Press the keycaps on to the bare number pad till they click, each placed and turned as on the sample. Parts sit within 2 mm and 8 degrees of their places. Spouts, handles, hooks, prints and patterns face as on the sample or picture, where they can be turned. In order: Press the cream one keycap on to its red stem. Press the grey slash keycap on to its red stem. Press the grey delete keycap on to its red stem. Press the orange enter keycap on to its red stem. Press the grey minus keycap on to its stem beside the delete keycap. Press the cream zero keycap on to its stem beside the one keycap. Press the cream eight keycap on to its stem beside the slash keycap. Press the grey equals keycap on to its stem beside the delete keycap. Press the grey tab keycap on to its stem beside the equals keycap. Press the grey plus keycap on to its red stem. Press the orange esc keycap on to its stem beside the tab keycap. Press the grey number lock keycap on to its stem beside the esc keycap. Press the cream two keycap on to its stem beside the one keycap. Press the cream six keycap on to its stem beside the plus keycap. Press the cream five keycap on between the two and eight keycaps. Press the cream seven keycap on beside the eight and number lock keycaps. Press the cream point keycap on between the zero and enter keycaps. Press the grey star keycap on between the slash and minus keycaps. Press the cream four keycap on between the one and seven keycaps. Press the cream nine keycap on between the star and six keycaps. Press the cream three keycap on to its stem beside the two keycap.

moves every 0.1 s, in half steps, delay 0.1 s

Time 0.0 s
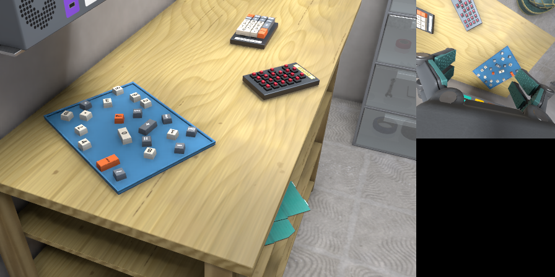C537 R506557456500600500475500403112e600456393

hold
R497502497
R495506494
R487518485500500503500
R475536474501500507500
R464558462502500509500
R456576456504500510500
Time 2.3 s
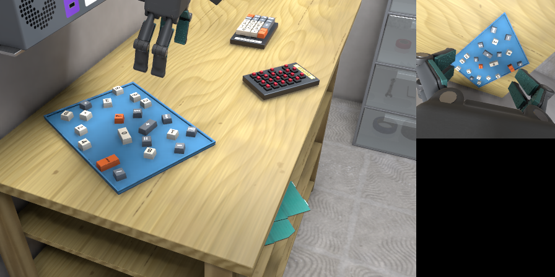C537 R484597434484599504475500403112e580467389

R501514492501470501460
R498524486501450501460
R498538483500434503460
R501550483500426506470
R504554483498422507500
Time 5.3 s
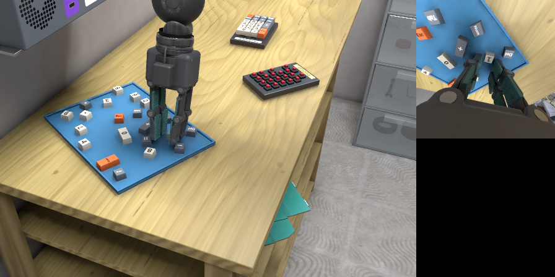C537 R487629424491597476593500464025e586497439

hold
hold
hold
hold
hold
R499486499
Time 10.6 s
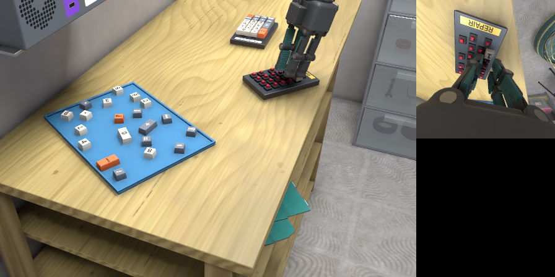C537 R550622474477597488544500410020e639479448

R500498500
R500502500
R500508500
R499514499
R499520499
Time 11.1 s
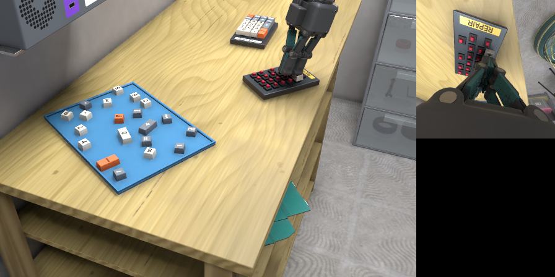C537 R549623474477597488544500410000e639479448

R499528499
R496534498
R496538498
hold
hold
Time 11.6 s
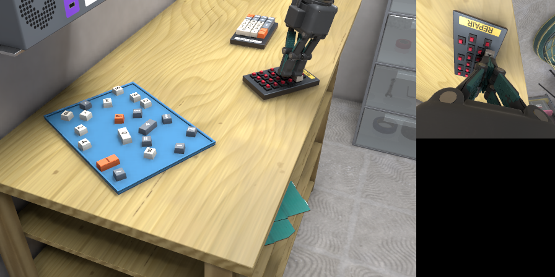C537 R549623474478597490544501410000e636479447

R500516500
R500498500
R500490500
R496482496500500503519
R483480481
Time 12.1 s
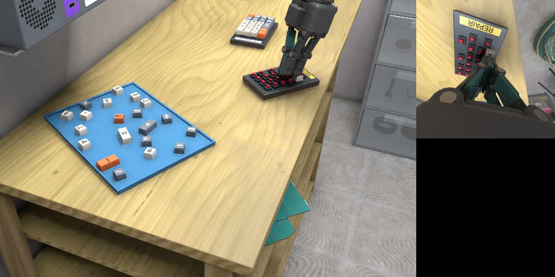C537 R549623474477597489544500410000e639479448

R465480467
R442488447
R423494432500498500500
R411496421
R407496416500498500500
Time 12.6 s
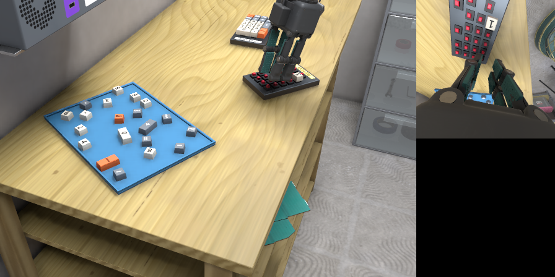C537 R538619463477597489545500411025e629476442

R409498415500496500500
R407498416
R406498418
R407498416499498501500
R410498417
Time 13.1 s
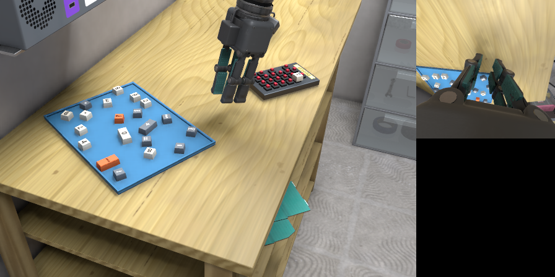C537 R513619441478597488546500411025e606475431

R409496418500498503500
R406498418
R407500416500498500500
R407504416500496500500
R407508419
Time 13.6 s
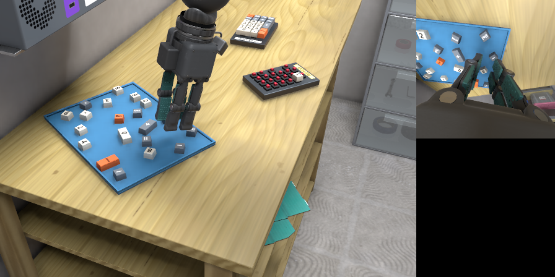C537 R488619419478597488548500412025e585477417

R413514422
R421518429500498503500
R441516448
R462512469
R482508486
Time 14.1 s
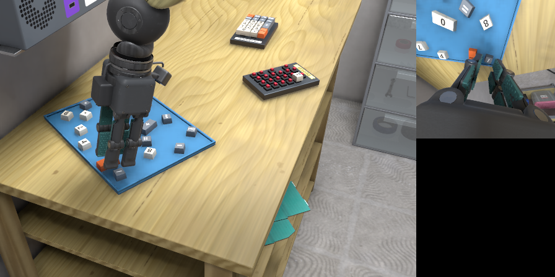C537 R466623400478597487550500414025e567485404

R493504493
R499502499
hold
R500500500
hold
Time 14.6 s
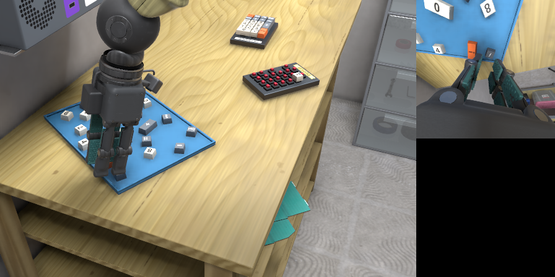C537 R464625398478597487550500414025e565486403

hold
hold
R503506500
R506512500500502500500
R504516499
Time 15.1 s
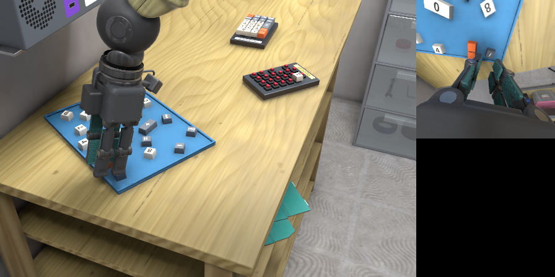C537 R464625398477597487550500414025e565487403

R501514499
R500510500
hold
R500500500
R500500500500500500485
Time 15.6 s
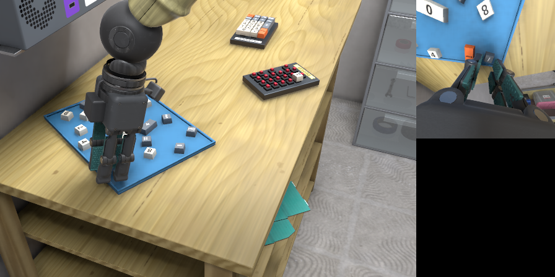C537 R464628398477597487549500413025e564488403

hold
hold
hold
hold
hold
R501486499500500500490
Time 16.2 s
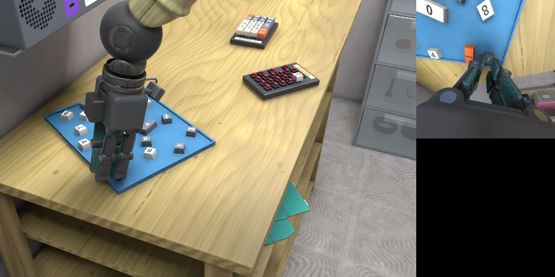C537 R464628398477597487549500413016e564488403

R501472499
R507464505
R515464514
R535470536e536474516
R556480560500502500500
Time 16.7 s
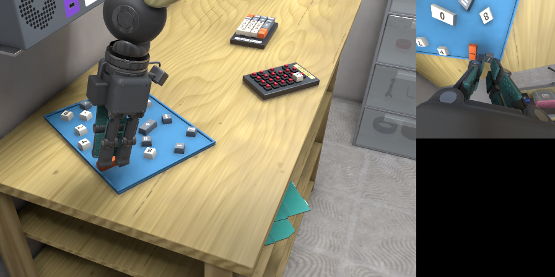C537 R466621400477597487549500413015e568484403

R575490578
R584496589499502499500
R588500593499502499500
R588500593501504499500
R589502592
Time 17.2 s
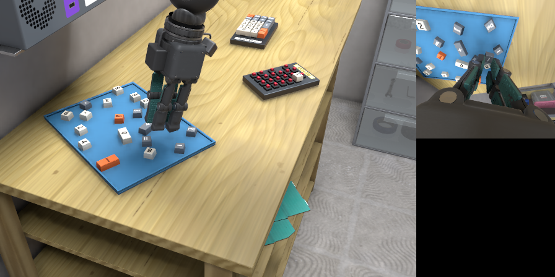C537 R488619422477596487548500412015e585478418

R589500592501502499500
R588500593500502497500
R586500595
R588500593501504499500
R591500593
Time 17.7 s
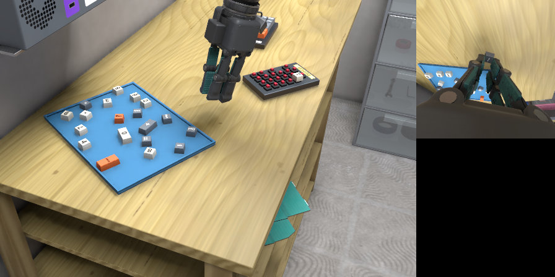C537 R512619447477597488546500411015e605477433

R588500593
R582502590500502500500
R566502572
R549502553501502499500
R527500530
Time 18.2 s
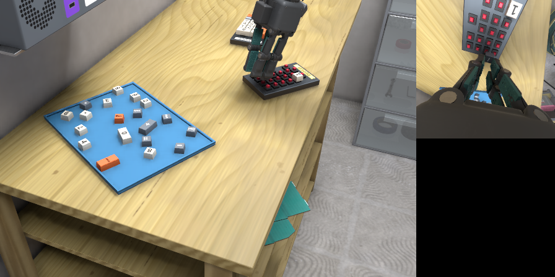C537 R533620469476596488544500410015e627480445

R511502512
hold
R500504500
hold
hold
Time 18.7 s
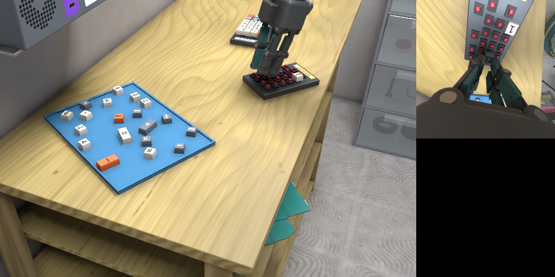C537 R536621472477597489543500410015e629480447

hold
R500500497
R500504497500502500500
R500508497
R500512497
R499510499
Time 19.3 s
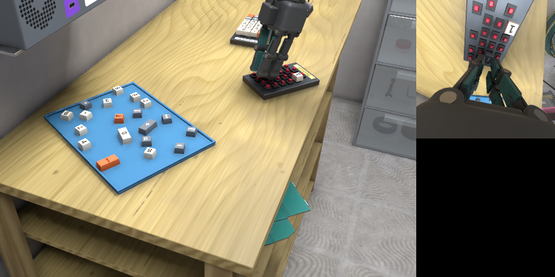C537 R535622472477597489543500409015e628481447

R499508499
hold
R500502497500500500510
R500502500500500500506
hold
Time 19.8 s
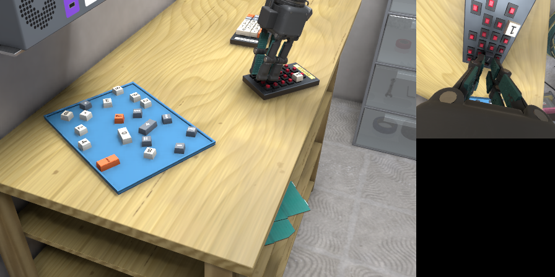C537 R535624472477597489543500410020e627481447

hold
hold
hold
R497490497
R497484497
R496486496
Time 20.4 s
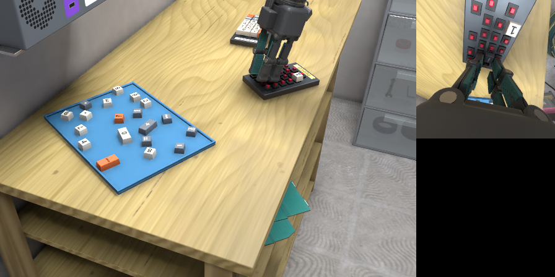C537 R535624472477597489543500410021e627481447

R496494496
hold
hold
R500498500500500500479
hold
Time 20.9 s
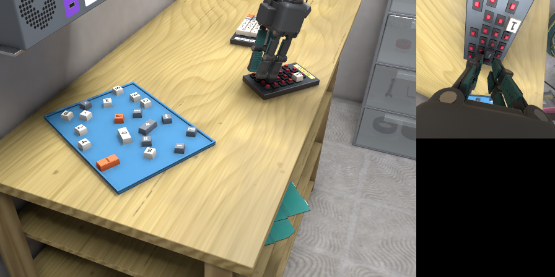C537 R534622472477597489543500410021e627481446

hold
hold
R500500497
R500506497
R499512499
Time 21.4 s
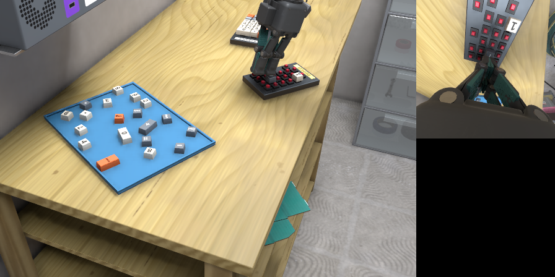C537 R534622472477597489543500409000e627481446

R499518499
R499522499
R499530499
R497536500
R496536498
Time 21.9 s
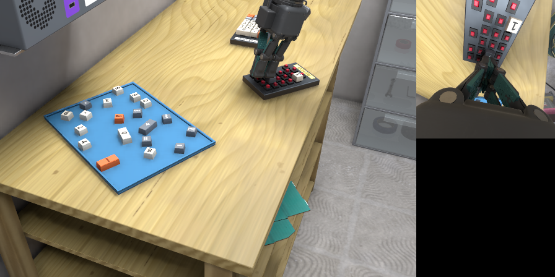C537 R534623472477597490543501410000e625481447

hold
hold
R500514500
R500496500
R500486500
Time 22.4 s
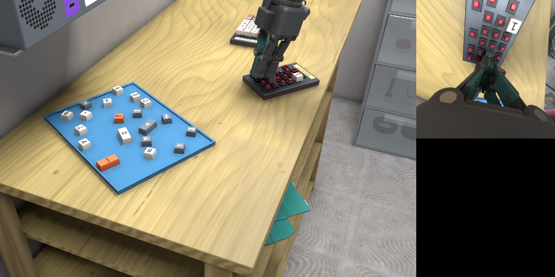C537 R534624471478597490543501410000e625481446

R498482494500498503525
R484478479501488501500
R470480463500478500500
R450488440500466500500
R434496422500456500500
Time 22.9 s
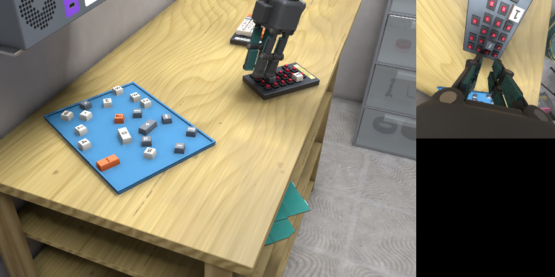C537 R531619468478597487550500413025e626480446

R426498410500450500500
R422500406500446500500
R422504406500446500500
R423510407499446501500
R427516412499448501500
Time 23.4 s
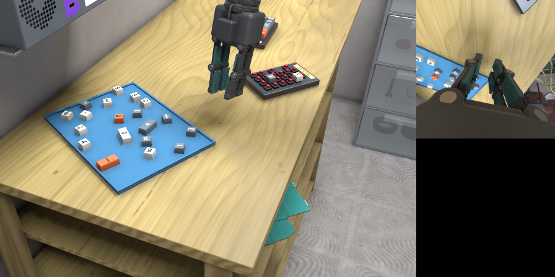C537 R512619445486597479583500445025e612486446

R435520421499454501500
R453518440499466501500
R473514463500480503500
R491508481
R498504491500498500500
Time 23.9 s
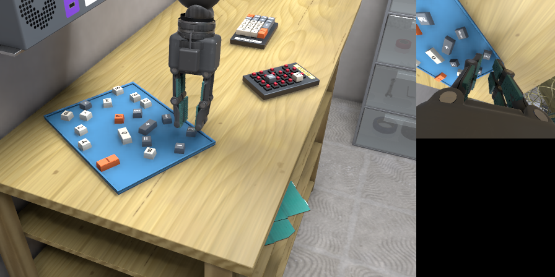C537 R497624427495597475598500478025e596494444

R500502497
hold
hold
hold
hold
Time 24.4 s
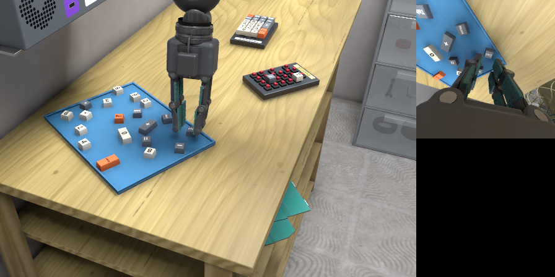C537 R496625426495597475598500479025e595495444

R500506500
R499512501
R499516501
R499516501
R500510500
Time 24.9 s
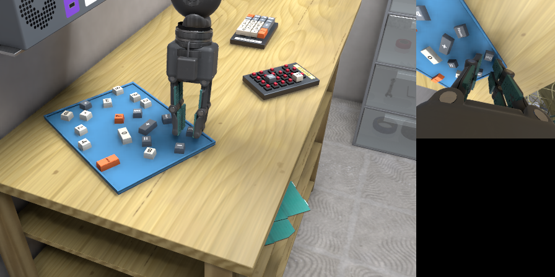C537 R496627426495597475598500479025e594496444

hold
hold
R501500499500502500485
hold
hold
hold
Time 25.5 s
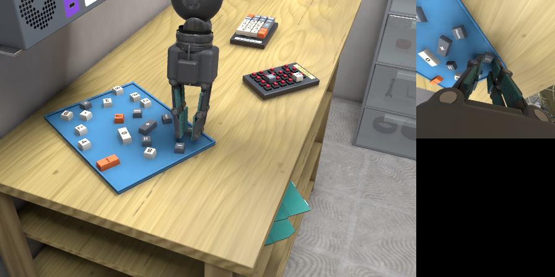C537 R496628426495597475598500478019e593496444

R499498499
hold
R500500500500500500490
hold
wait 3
R500486497
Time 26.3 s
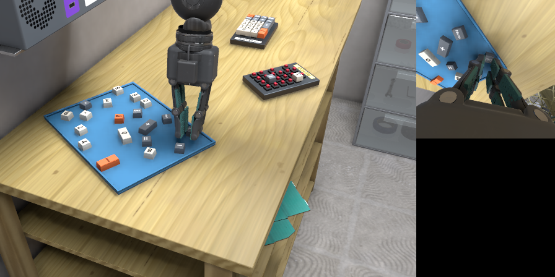C537 R496628427495597475598500478015e593497444

R501472499
R504464504500502500500
R510466515500508500500
R524472543500522500500
R540480566500534500500
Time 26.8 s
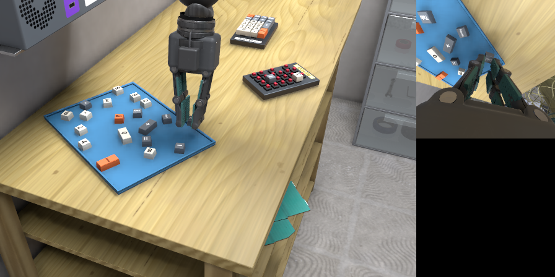C537 R497622428494597475597500475015e597493444

R554488588500544500500
R560496601500550500500
R561500609500554500500e556478509
R563500607501554499500e548478503
R564500609501554499500e547482501
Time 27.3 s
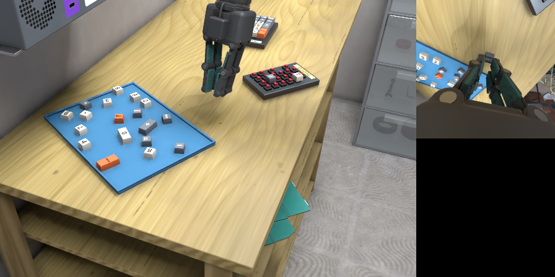C537 R511619452484596479579500439015e613488448

R563500604501552499500
R551502588501542499500
R536502565501532499500
R519504534501518499500
R508504512501508499500
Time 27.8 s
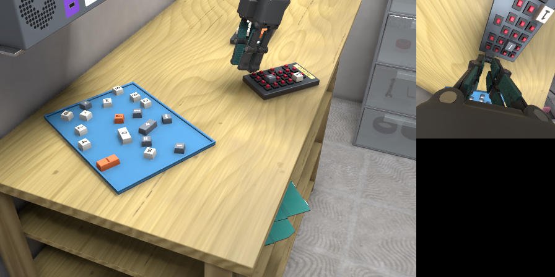C537 R526620477477596487547500412015e624485449

R501504501
hold
hold
R501500499
hold
hold
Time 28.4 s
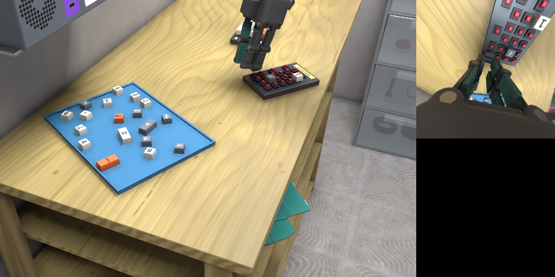C537 R527621479477597489544500410015e623485449

hold
R499500496
R499504496
R499508496
R500512497
R500510497
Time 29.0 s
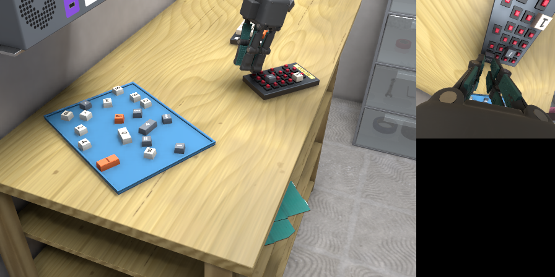C537 R527622478477597489544500410015e623485449

R499508499
R500504500
R500504500500500500510
R500504497500500500506
hold
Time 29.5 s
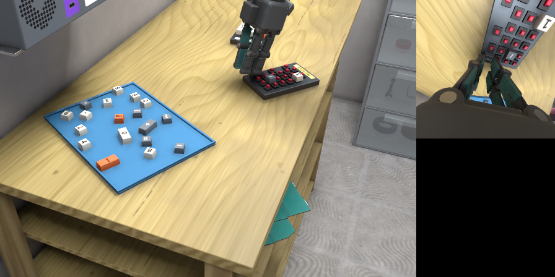C537 R527624478477597489544500410022e622486450

hold
hold
hold
hold
R499490499
R496484498
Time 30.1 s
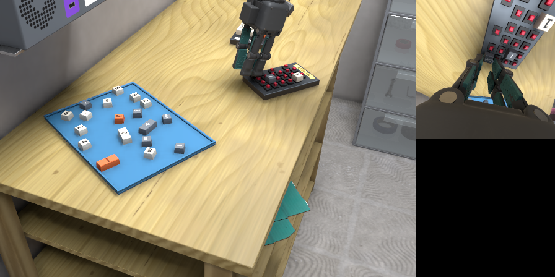C537 R527624478477597489544500410021e622486450

R496488498
R496496498
hold
R499498499500500500479
hold
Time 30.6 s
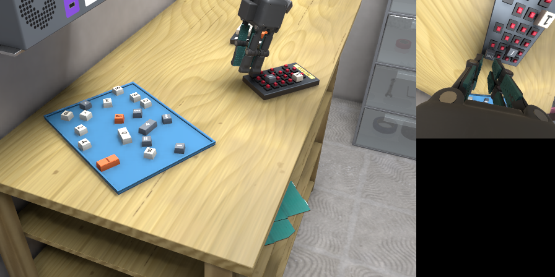C537 R526622478477597489544500410021e622485449

hold
hold
R499504499
R499508499
R499514499
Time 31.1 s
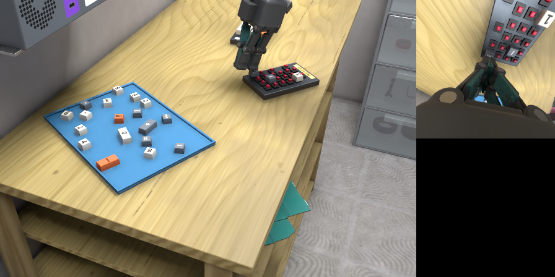C537 R526623478477597489544500410000e622486449

R499520499
R500526497
R497534497
R497536497
R499536499
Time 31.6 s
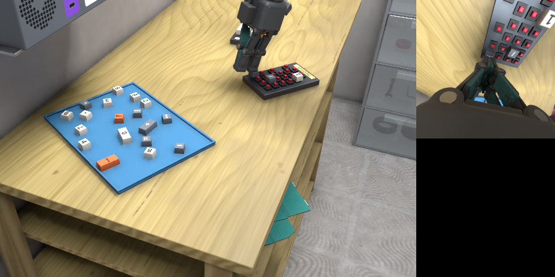C537 R526624478478597490544501410000e620486449

R499536499
hold
hold
R500516500
R501498499
R501488499
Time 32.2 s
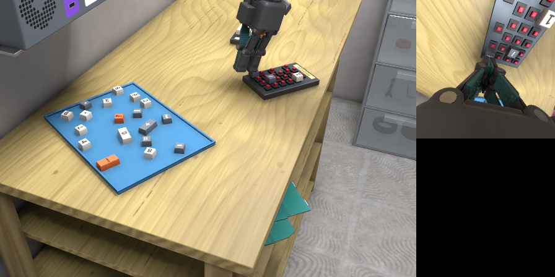C537 R526624478478597490544501410000e619486448

R498482494499500501519
R484478479500498500500
R468480464500496500500
R448488444500496500500
R432494426500496500500
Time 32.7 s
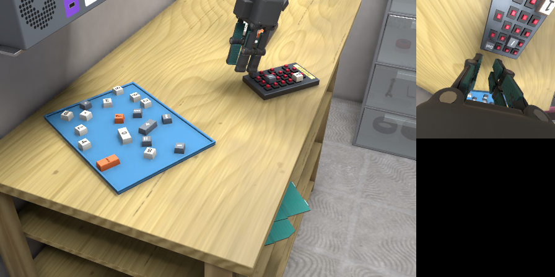C537 R522620474477597488545500411025e620484447

R420496413500494500500
R418496407500492500500
R419498409501492501500
R418498410500494503500
R418498410499494501500
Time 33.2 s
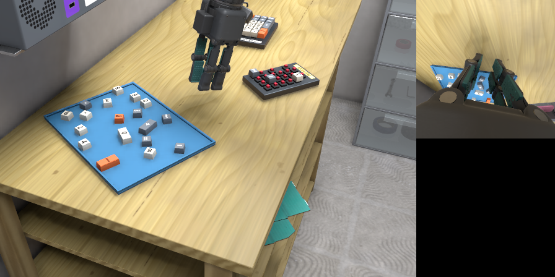C537 R504619454478597487549500413025e602482436

R418498410499494501500
R418500410500494500500
R416500411500494500500
R418504410500492503500
R419510411500494503500
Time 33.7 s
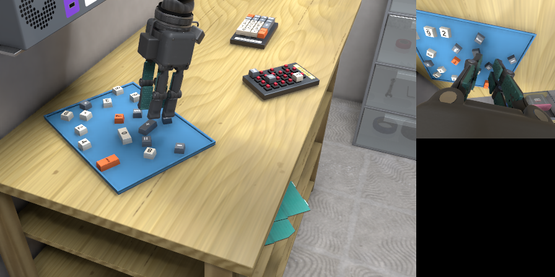C537 R479619428479597486555500416025e582485423

R423514416499494501500
R430518423500494500500
R448518444
R468514464500498503500
R485508484
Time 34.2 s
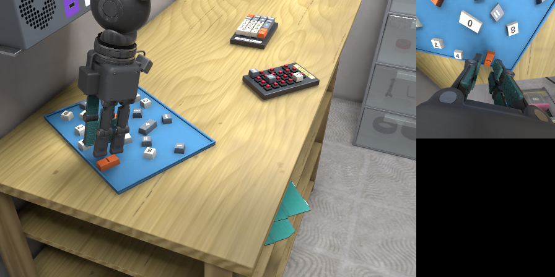C537 R460623407480597485559500419025e566492411

R495504494
hold
hold
R500500500
hold
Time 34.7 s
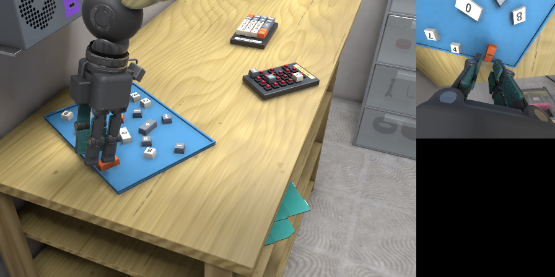C537 R458625405479597485560500420025e564493410

R500500500
hold
hold
R503504500
R503512500500498500500
